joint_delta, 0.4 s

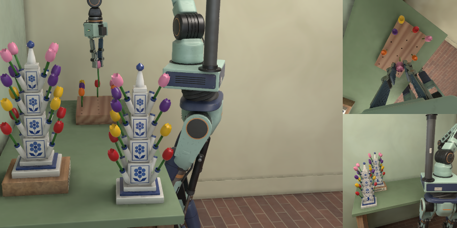R joints 59 40 59 110 -40 57 42, 463 -106 246, -4 2 -100, -39 -92 0, 24. Torso joints 425. Base. Camera -263 1878 643, 18 -94 -29, -98 -19 3

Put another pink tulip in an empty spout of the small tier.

R473441565556581520552476 B500500500
